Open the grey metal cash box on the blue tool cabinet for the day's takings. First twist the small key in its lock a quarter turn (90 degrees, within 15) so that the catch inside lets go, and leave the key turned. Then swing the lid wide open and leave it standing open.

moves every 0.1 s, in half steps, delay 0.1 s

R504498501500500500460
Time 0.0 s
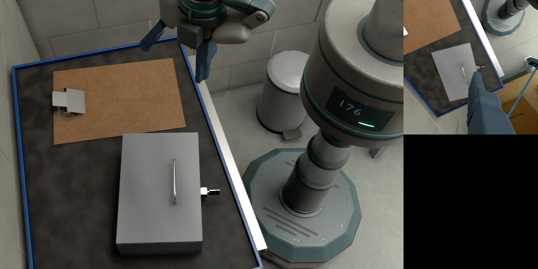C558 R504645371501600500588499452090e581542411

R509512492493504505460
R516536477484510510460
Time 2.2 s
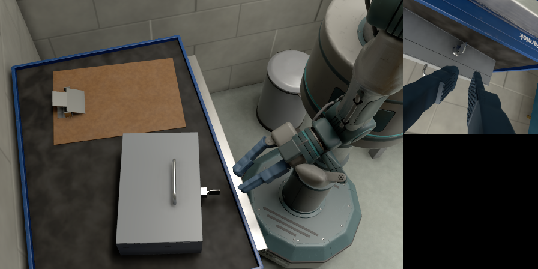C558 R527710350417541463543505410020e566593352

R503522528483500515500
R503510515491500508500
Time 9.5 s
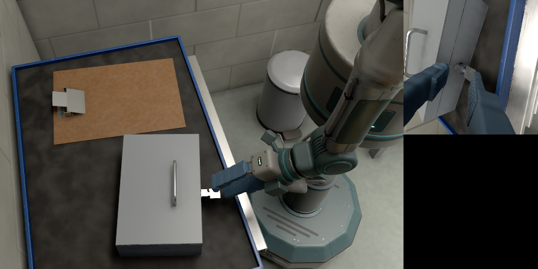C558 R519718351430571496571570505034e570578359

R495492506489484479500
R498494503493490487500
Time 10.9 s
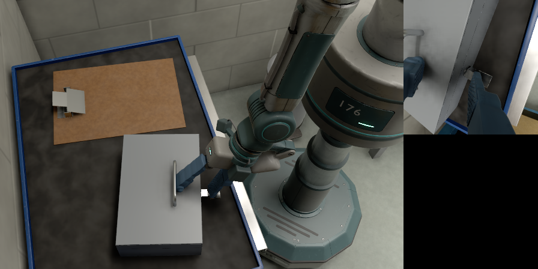C558 R511717350463591485592539507067e558568380

R490476503497498500500
R486462502
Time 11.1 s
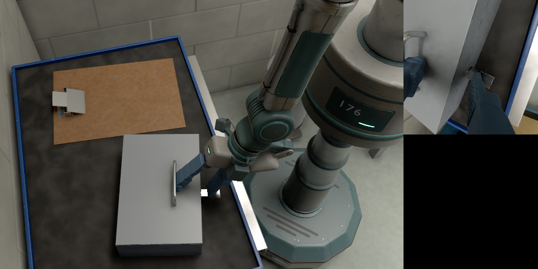C558 R510716350463591484592539507066e559567382

R480454502496496502500
R473448499494496501500
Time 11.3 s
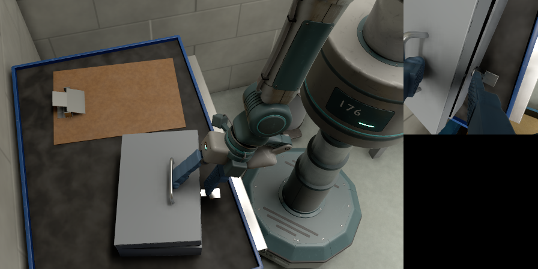C558 R508711350463591482592539508066e560564384

R464446500494496501500
R452446500494496501500
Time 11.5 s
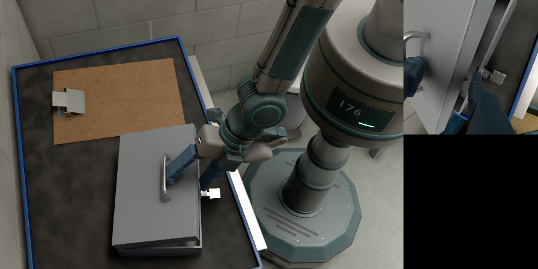C558 R504706350464591480592539509066e560561388

R443450501495496503500
R439446500495496506500
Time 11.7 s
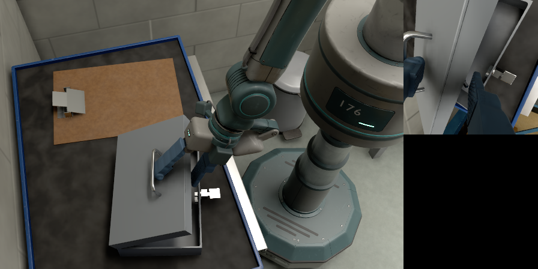C558 R498701350464591478592539509066e560559391

R438442502494496508500
R433438501495496509500
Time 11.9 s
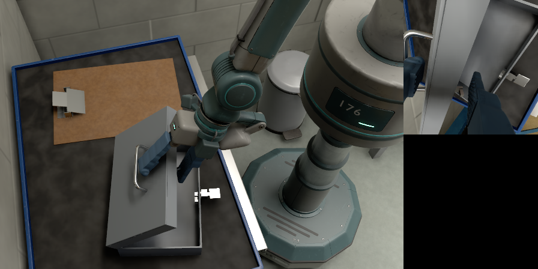C558 R493697349463590476591540510067e560559393

R429438503495498509500
R422444502498498509500
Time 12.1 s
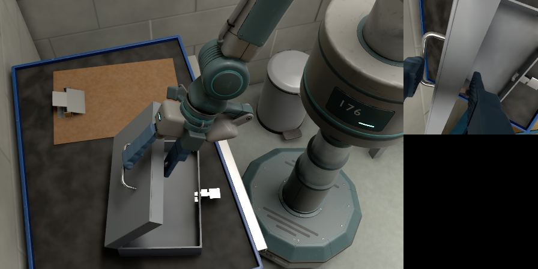C558 R486691349461588474590543510067e560557395

R418452502498498509500
R416464500498498509500
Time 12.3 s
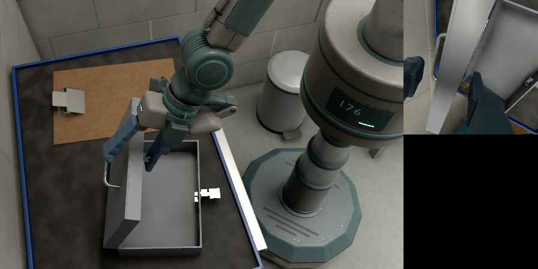C558 R477685349458587473588546511067e559557398

R419474500498500509500
R428484502499500507500
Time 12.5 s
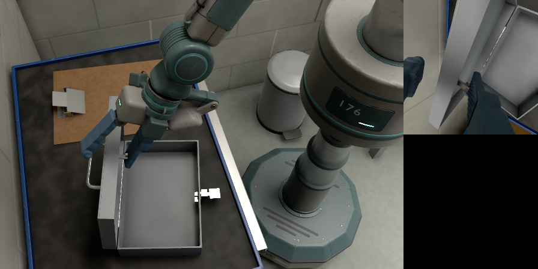C558 R466682349456585472587548511067e555560399

R443490501499500507500
R469494501
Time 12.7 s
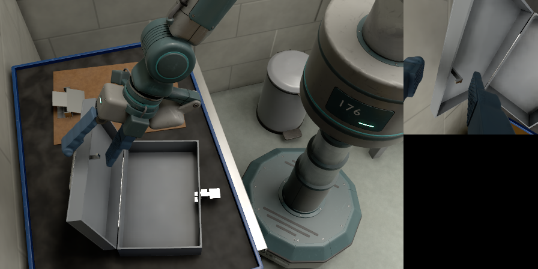C558 R459681349454584472586550511067e553562399

hold
hold
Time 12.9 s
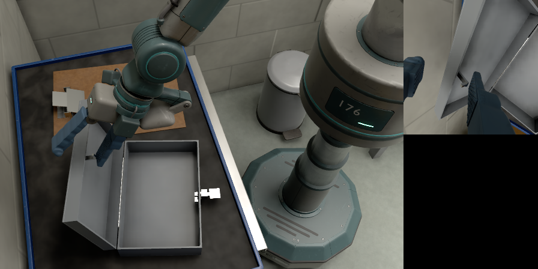C558 R457681349454584472585551511067e552563399

hold
hold
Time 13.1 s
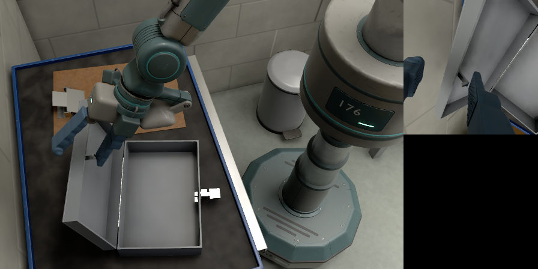C558 R457681349454584472585551511067e552563399

hold
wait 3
R528476497498500499523
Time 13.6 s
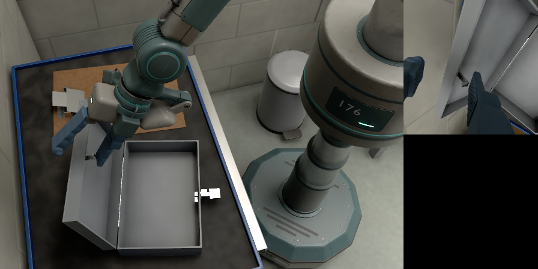C558 R457681349453584472585551511067e552563399

R555456492498498499500
R581444490497498500500
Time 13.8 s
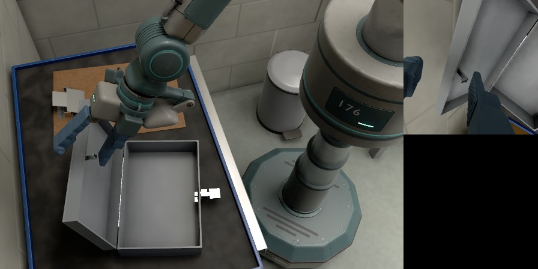C558 R462677348454584471586551511088e556559399

R596446491497498500500
R603454492497498498500
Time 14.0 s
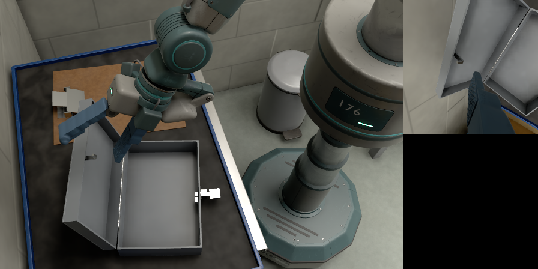C558 R472671347454583470585551511090e564553401

R603462495497496498500
R597474500
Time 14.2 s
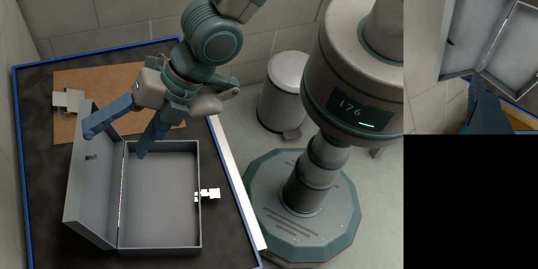C558 R482667346454583469585551511090e571548403

R583482501498498496500
R549490503
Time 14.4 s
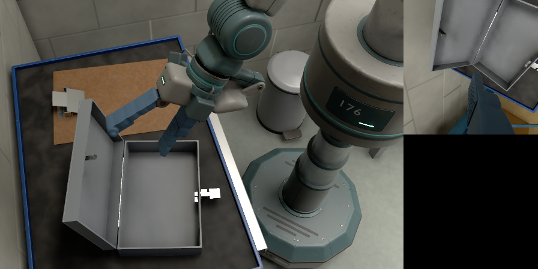C558 R491665347455583468586551511090e577545405

R519496502
hold
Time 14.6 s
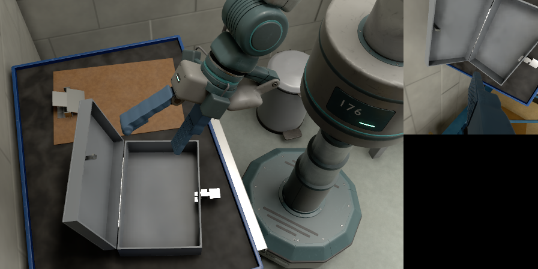C558 R493665347456583467586550511090e578544405

hold
hold
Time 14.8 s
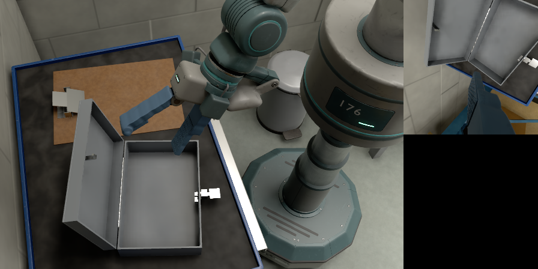C558 R493665347456584468586550511090e578544405

hold
hold
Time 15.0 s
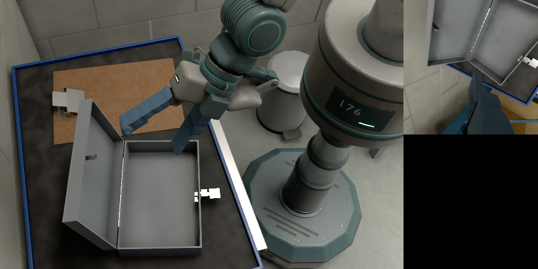C558 R493665347456584468586549511090e578544405

hold
hold
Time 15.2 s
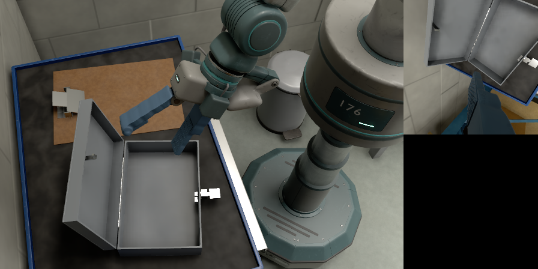C558 R493665347456584468586549511090e578544405

hold
hold
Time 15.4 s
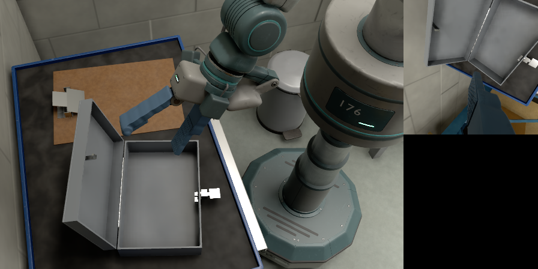C558 R493665347456584468586549511090e578544405

hold
hold
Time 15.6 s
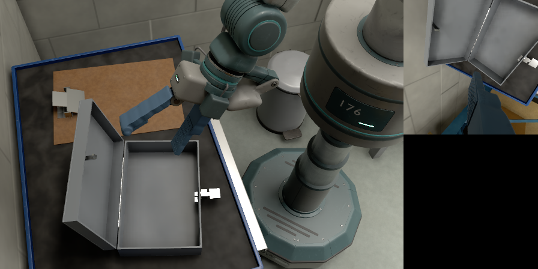C558 R493665347456584468586549511090e578544405

hold
hold
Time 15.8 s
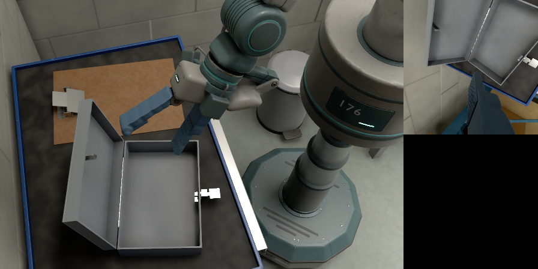C558 R493665347456584468586549511090e578544405

done
